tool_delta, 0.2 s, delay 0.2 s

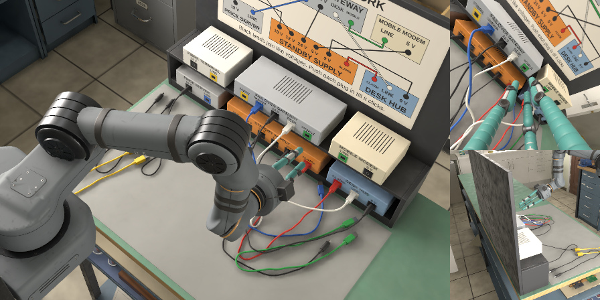R 205 1090 803, 55 34 76, 21 -94 27, 28. Base. Camera 1257, 3 80 60, 100 -4 0

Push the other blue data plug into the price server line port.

R449438528500501498500
